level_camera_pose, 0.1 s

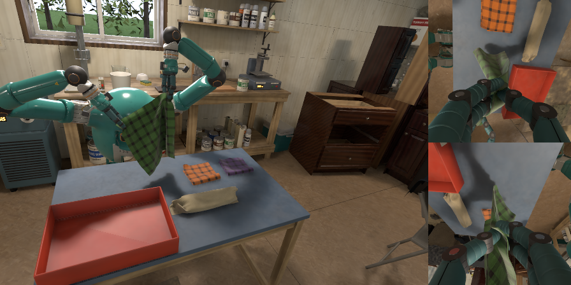R -333 417 886, 58 80 15, -44 15 89, 0, tips 0 -6 146, 12 3 147, -12 4 148. L -157 300 964, 1 97 -25, 51 -22 -83, 0, tips 0 4 145, 12 -2 147, -12 -2 147. Base. Camera 689, 5 46 89, 99 -11 0
R417604472558580515456515589000t500500500i500500500m500500500 L461575491501597475551478417000t500500500i500500500m500500500 B500500500

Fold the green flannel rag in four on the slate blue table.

R413602473551586508457517589000t500524486i500480489m500479488 L460578494502597476548478415000t500479487i500519489m500519489
